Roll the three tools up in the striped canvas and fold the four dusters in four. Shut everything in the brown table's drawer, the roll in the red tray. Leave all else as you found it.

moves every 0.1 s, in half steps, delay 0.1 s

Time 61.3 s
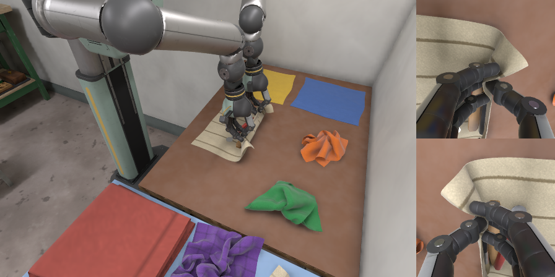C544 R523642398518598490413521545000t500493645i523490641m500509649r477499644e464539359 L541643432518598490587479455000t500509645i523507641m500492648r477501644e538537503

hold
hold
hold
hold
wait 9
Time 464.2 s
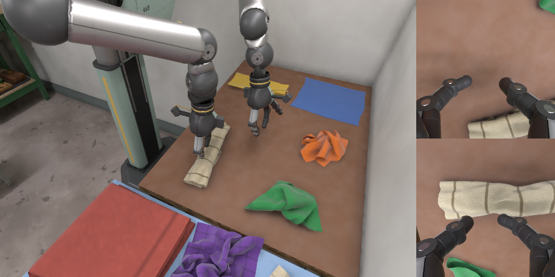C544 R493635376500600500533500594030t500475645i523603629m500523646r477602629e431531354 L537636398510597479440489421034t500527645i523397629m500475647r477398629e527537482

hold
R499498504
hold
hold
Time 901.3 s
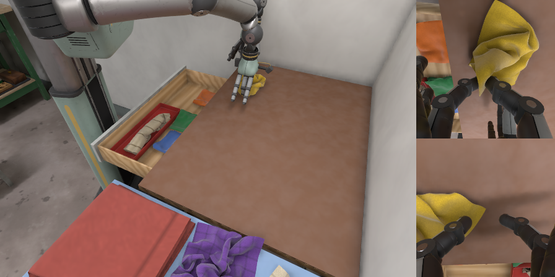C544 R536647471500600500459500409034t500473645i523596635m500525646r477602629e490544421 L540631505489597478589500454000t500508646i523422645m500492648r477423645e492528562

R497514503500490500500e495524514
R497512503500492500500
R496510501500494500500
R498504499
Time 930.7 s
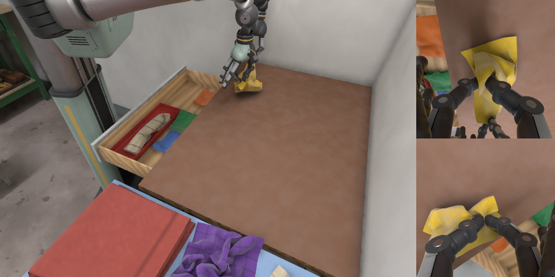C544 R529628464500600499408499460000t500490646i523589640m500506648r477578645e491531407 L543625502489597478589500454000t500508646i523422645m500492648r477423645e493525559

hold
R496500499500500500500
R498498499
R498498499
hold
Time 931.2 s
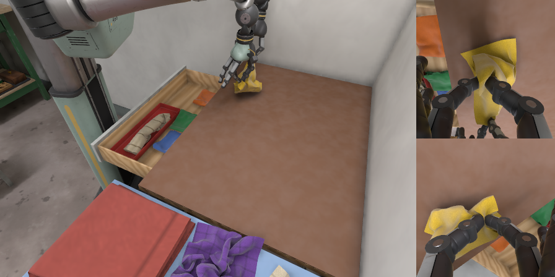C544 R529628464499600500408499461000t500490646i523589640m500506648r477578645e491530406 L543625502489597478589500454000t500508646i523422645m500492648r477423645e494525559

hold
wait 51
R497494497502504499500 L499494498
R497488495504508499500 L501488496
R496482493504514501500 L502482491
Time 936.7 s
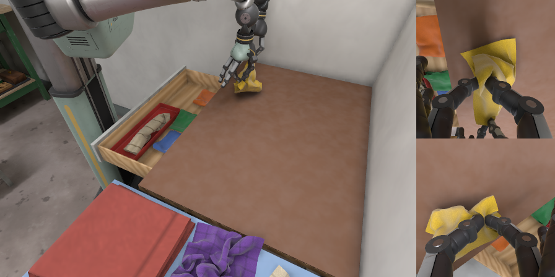C544 R529627464499600500407499463000t500490646i523589640m500506648r477578645e491530405 L543624502489597478589500454000t500508646i523422645m500492648r477423645e494525559

R495478489506518500500 L503478489
R493474487508518500500 L503474487
R492470484509518502500e497484466 L500472485
R491468482507518502500e494472469 L500470484
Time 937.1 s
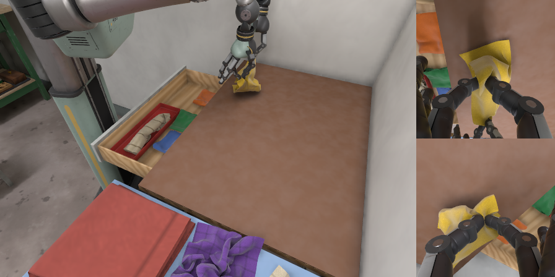C544 R528623462499600506403501475000t500490646i523589640m500506648r477578645e491529399 L544620500489597478589500454000t500508646i523422645m500492648r477423645e494523557

R491468480506518500500e493476467 L499468482
R488466478504518501500 L499464480
R489460474504518501500 L498460478
R490456468502518501500 L498456476
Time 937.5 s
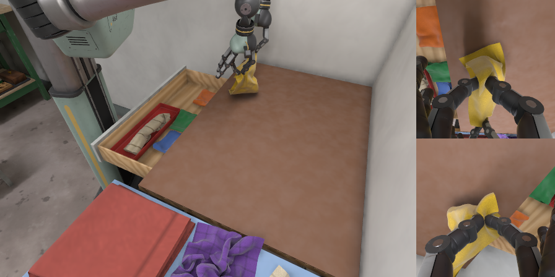C544 R526615458499600510401500489000t500490646i523589640m500505648r477578645e490524391 L545613496489597478589500454000t500508646i523422645m500492648r477423645e494520555

R491454465500516500500e486468469 L495454472
R490454463500514500500e482456472 L492454469
R488456462500512500500e482462470 L490456470
R488458460500512500500 L490458468
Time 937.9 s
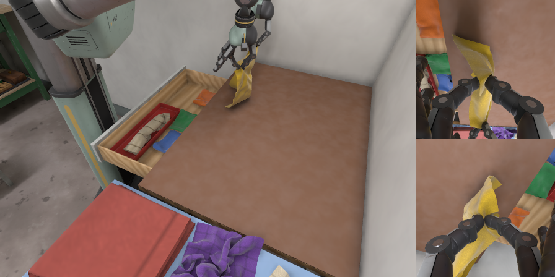C544 R525606450501599511400501501000t500490646i523589640m500505648r477578645e487517383 L544603490489597478589500454000t500508646i523422645m500492648r477423645e494516552

R487462458500514500500e479472466 L489460464
R484464455501512502500e475462467 L486462462
R480466454499508502500e474470463 L484466461
R478468454498506501500e477482460 L482468461
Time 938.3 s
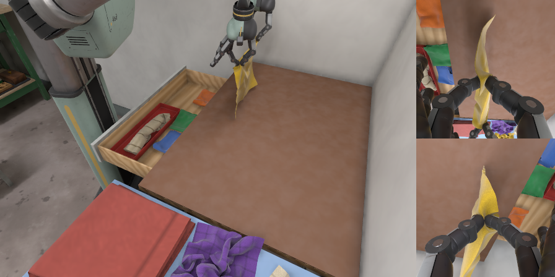C544 R522598441501599511400500510000t500490646i523589640m500506648r477578645e482509374 L542595482489597478589500454000t500508646i523422645m500492648r477423645e494511548

R477472452500506500500e476488457 L479470458
R477474450500506500500e474488455 L478474456
R475478451500506500500e470482462 L479480458
R480482462e471474475 L483482465
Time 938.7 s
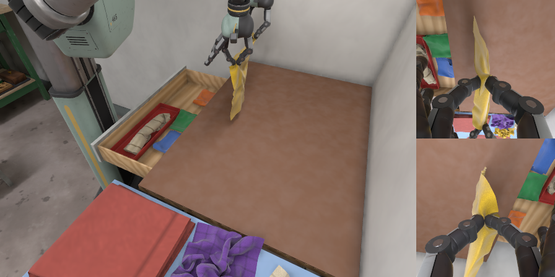C544 R518592431502599511401501514000t500490646i523589640m500506648r477578645e476506364 L538589473489597478589500454000t500508646i523422645m500492648r477423645e495508544

R485488473499504502500t500511495m500485493e479482485 L486488477
R490494486t500513495m500483492e492494494 L491494490
Rt500514493m500481490
Rt500516493m500479489
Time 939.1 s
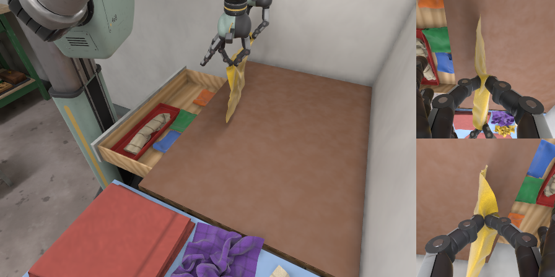C544 R515590426502599510401500517000t500490646i523589640m500506648r477578645e471502360 L535587468489597478589500454000t500508646i523422645m500492648r477423645e495507541

Rt500517492m500477487
Rt500518491m500475486
hold
hold
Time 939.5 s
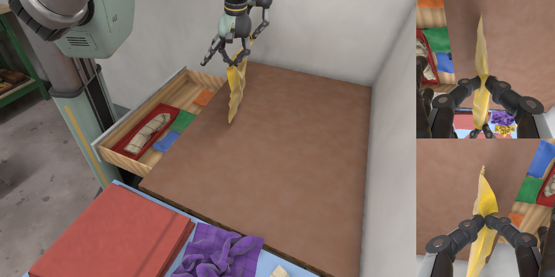C544 R515590426502599510401500517000t500490646i523589640m500505647r477578645e471502360 L536587468489597478589500454000t500508646i523422645m500492648r477423645e495507541

hold
hold
hold
hold
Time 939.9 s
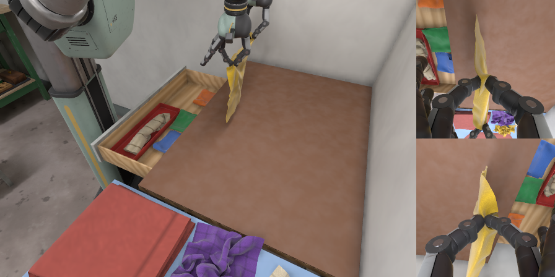C544 R515590426502599510401500517000t500490646i523589640m500505647r477578645e471502360 L536587468489597478589500454000t500508646i523422645m500492648r477423645e495507541

hold
hold
hold
hold
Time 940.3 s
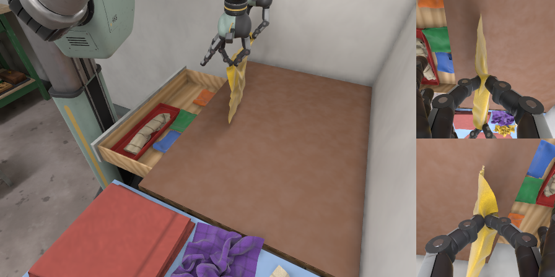C544 R515590426502599510401500517000t500490646i523589640m500505647r477578645e471502360 L536587468489597478589500454000t500508646i523422645m500492648r477423645e495507541

hold
hold
hold
hold
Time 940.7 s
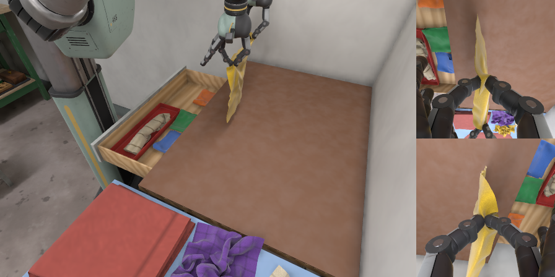C544 R515590426502599510401500517000t500490646i523589640m500505647r477578645e471502360 L536587468489597478589500454000t500508646i523422645m500492648r477423645e495507541

hold
hold
hold
hold
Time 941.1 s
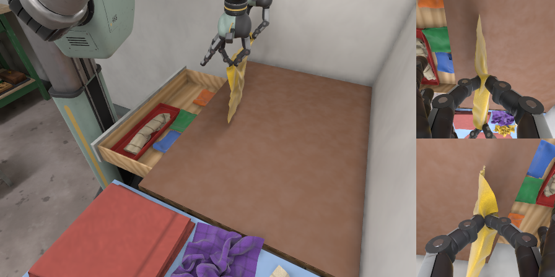C544 R515590426502599510401500517000t500490646i523589640m500505647r477578645e471502360 L536587468489597478589500454000t500508646i523422645m500492648r477423645e495507541

hold
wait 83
R498508501 L501510502
R500518500 L500522500
R504530499 L503536497
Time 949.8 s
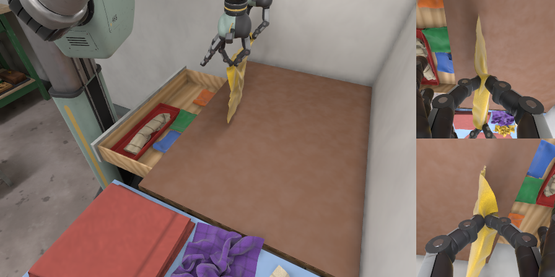C544 R515591426502599510401500517000t500490646i523589640m500505647r477578645e471502360 L536588468489597478589500454000t500508646i523422645m500492648r477423645e495508541

R509536496 L509544494
R516540490 L516546490
R521540486 L521542486
R525538485t500517492m500477487 L525538483
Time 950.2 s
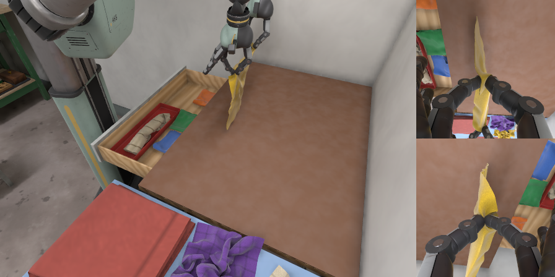C544 R518598425501599510401499517000t500490646i523589640m500505647r477578645e474506360 L538597466489597478589500454000t500508646i523422645m500492648r477423645e498512539

R527538483t500518491m500475486 L527536485
R528534482t500517492m500477487 L527534485
R528534482t500515493m500479489 L528532482
R530532482t500517492m500477487 L530532482
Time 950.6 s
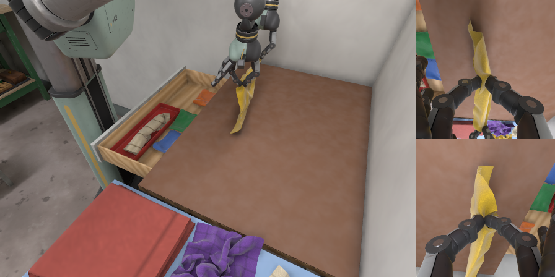C544 R524607421501599510401499517000t500490646i523589640m500505647r477578645e477511361 L544605463489597478589500454000t500508646i523422645m500492648r477423645e501517532

R530530482t500515493m500479489 L531532484
R530532480t500514494m500481491 L532530481
R530532480t500515493m500479489e513518511 L532530481
R532530481t500517492m500477487e514516513 L531530484
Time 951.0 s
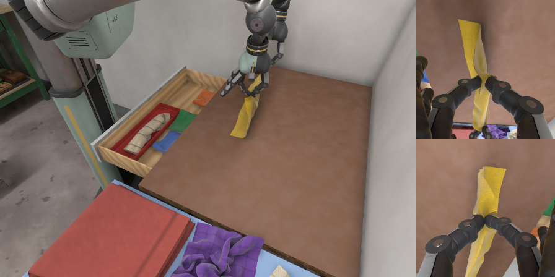C544 R532614417501599510401499517000t500490646i523589640m500505647r477578645e479516362 L552613459488597478589500454000t500508646i523422645m500492648r477423645e504522523

R530530482499500498500t500518491m500475486 L531530484
R530532482 L530530482
R530532482 L530530482
R530528480 L533530483
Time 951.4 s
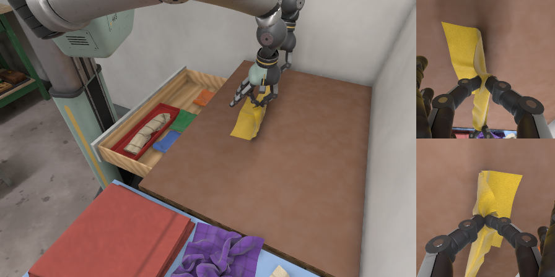C544 R539622413501599510401500517000t500490646i523589640m500505647r477578645e482520365 L559620454488597478589500454000t500508646i523422645m500492648r477423645e506528512

R530530480 L531530484
R532530481 L530530482
R530528482 L530528482
R523522486 L525522485
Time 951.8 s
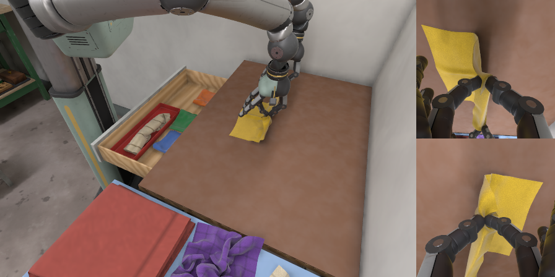C544 R547629409502599510401500517000t500490646i523589640m500505647r477578645e485526368 L567627451488597478589501454000t500508646i523422645m500492648r477423645e505537498

R516514490 L514512490
R507506494t500516492m500478488 L503504497
Rt500514494m500480490
Rt500510496m500487494r500499500
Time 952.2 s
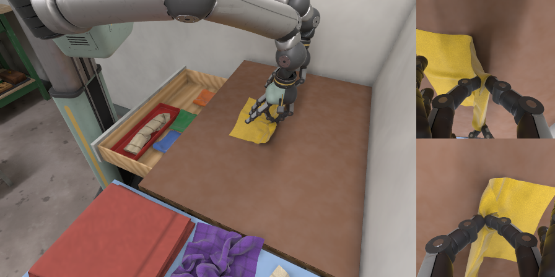C544 R551633406502599510401500517000t500490646i523589640m500505647r477578645e487529370 L571631448488597479589500454000t500508646i523422645m500492648r477423645e503545487

L495498503
hold
Rr500501500
hold
hold
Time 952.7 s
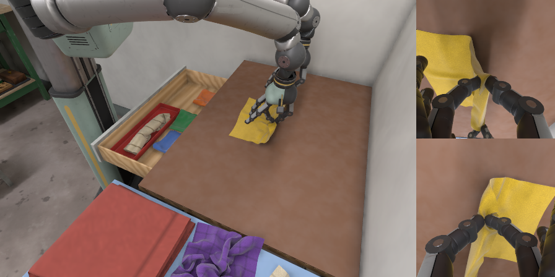C544 R551633406502599510401500517000t500490646i523589640m500506648r477578645e487529370 L572631447489597478589500454000t500508646i523422645m500492648r477423645e503545487

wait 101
L493498504
R493498506501498502500 L486498508501500502500
R488500509502496506500 L479500514503500503500
R483502513502494508500 L468502519503500505500
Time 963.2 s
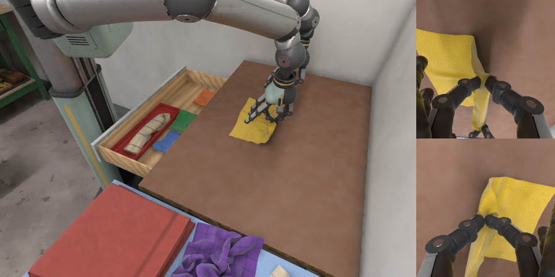C544 R551633407500599511401499516000t500490646i523589640m500506648r477578646e487529371 L570631448488597479589501454000t500508646i523422645m500492648r477423645e503544488

R477504516501494510500 L458504521504500507500
R473508517501494510500 L457510524504500509500
R471512516501496510500r500500499 L458514523505500511500
R471516514501496510500 L460518521507500511500
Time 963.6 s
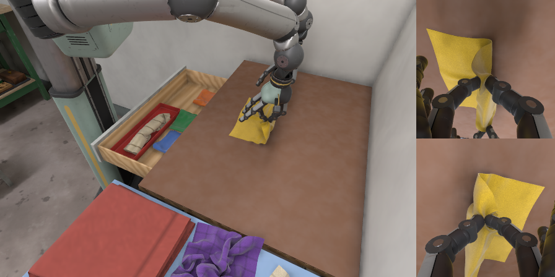C544 R546635410493599511401491511000t500490646i523589640m500506648r477578646e488530373 L563633452482597482588508454000t500508646i523422645m500492648r477423645e505541494

R472518513503496510500 L461522518506500509500
R471518516503498510500 L462524520504498509500
R472518518501498510500 L462524522504498509500
R472520518501496510500 L464524520504500509500
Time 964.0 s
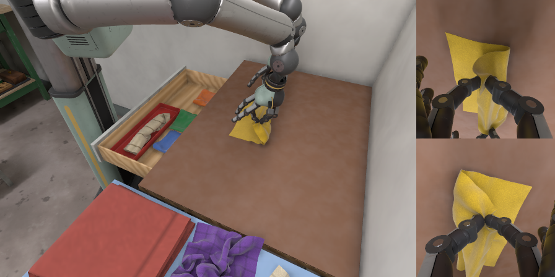C544 R540639413485598512402484509000t500490646i523589640m500506648r477578645e489533375 L555638456475596486588516455000t500508646i523422645m500492648r477423645e505541497

R471520516501496510500 L464524520504500509500
R471522514501496510500 L463526518504500509500
R472522513501498510500 L465526517506500509500
R473526515501498510500 L467528517506500509500
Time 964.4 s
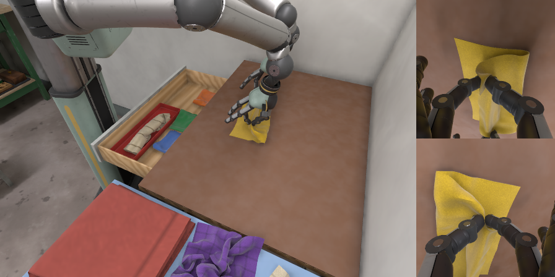C544 R534644417477597512403476506000t500490646i523589640m500506648r477578645e490536378 L548644460469594489586524456000t500508646i523422645m500492648r477423645e506544500

R474526513500496508500e505534519 L469530516504500509500
R478522510500496506500e505530517 L474526513504500507500
R484516508502498506500 L482518509
R491506504 L491504504
